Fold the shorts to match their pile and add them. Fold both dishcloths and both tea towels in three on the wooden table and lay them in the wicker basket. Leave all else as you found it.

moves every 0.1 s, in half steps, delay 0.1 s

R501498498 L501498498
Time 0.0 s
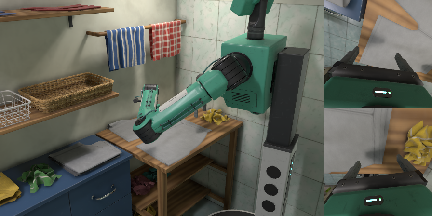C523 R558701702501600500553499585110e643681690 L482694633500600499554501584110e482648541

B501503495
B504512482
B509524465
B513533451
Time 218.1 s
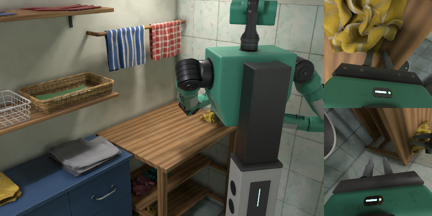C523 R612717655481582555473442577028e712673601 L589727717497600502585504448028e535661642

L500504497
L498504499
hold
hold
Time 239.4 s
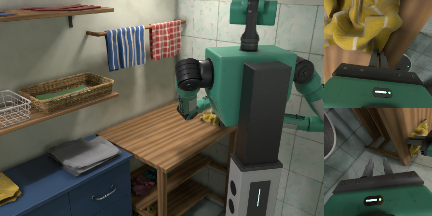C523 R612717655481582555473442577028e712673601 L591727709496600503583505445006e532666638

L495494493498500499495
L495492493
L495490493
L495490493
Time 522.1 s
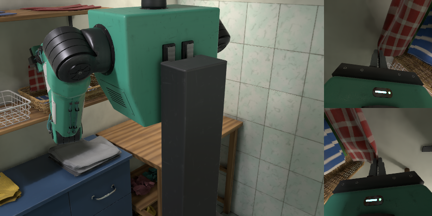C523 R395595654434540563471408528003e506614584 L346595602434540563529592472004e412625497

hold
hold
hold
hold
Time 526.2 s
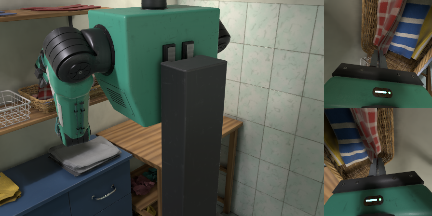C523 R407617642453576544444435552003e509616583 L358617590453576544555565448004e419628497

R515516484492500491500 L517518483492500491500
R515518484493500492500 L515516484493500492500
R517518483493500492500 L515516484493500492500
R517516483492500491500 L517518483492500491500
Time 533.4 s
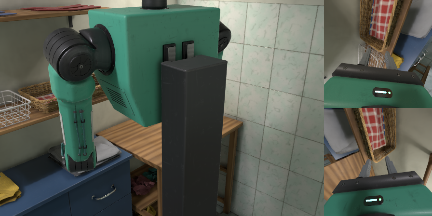C523 R437606614443562554455422543050e538631571 L386606559443561554545579458051e429642470

R538512466517500517507e574528449 L523514452515500517507
R536516468513502513500e569522453 L524516455511500514500
R538520466510502510508 L526520455510500510508
R538524466508500509500 L526526455508500509500
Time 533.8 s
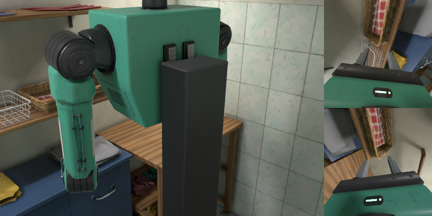C523 R445610607437550560464413534065e554636560 L391610549437549560536587466066e434647450

R538530466508500509507 L524530455508500509507
R535536469508500509500 L522536456508500509500
R534540471507500508508 L522542456507500508508
R533546472508500506500 L523546459508500506500
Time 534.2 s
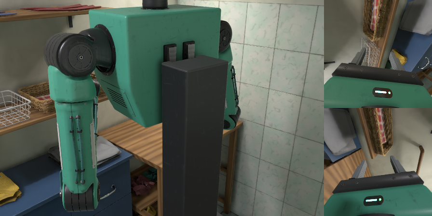C523 R453618600434542562470409529080e569637548 L396618540434542563530591471080e438646429

R529546474508500506500 L519546464508500506500
R519528482505500507500 L513530477503500505500
hold
hold
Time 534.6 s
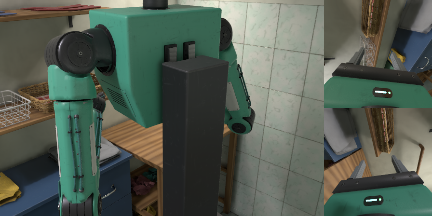C523 R458624596432537564473407525080e578636539 L399624535433537564527593475080e441644417

hold
hold
hold
hold
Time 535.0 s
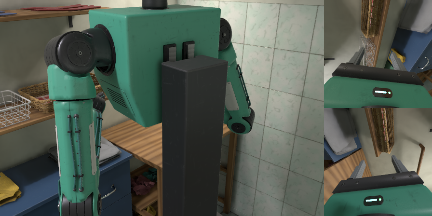C523 R457624597433537564473407526080e578636539 L399624536433537564527593474080e441644417

L501498496
hold
hold
hold
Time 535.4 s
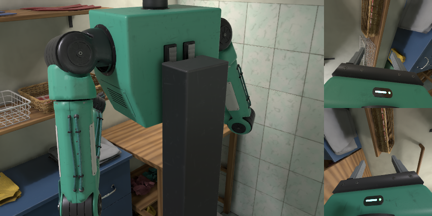C523 R457624597433537564473407526080e578636539 L399624535433537564527593474080e441644417

hold
hold
hold
hold
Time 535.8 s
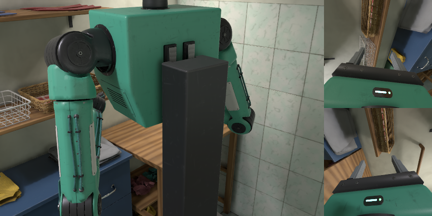C523 R457624597433537564473407526080e578636539 L399624535433537564527593474080e441644417

hold
hold
hold
hold
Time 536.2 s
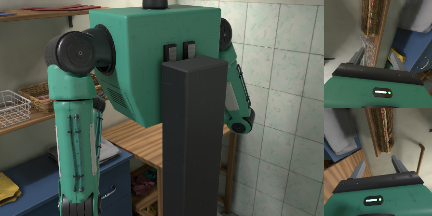C523 R457624597433537564473407526080e578636539 L399624535433537564527593474080e441644417

done
